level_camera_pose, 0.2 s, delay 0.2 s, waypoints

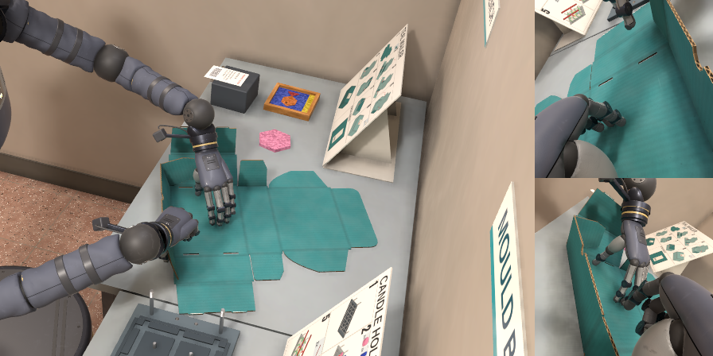R -85 1010 1039, 15 93 35, 34 -38 86, 49, tips 16 3 124, 15 90 125, 6 44 75, -10 40 66, -22 39 59. L -28 1063 1215, 4 100 -3, -41 4 91, 96, tips 16 13 123, 20 -96 126, 5 -106 125, -12 -106 122, -28 -105 102. Base. Camera 1838, 7 62 78, 99 -11 0
R479753510515593535534462586049t500500500i500500500m500500500r500500500l500500500 L493766554504600497459504591096t500500500i500500500m500500500r500500500l500500500 B500500500

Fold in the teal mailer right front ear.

R489748520514593534534463586049t499499500m501500500r499500500 L492773555499600503460496592084t497483503i501502501m501516503r499500500
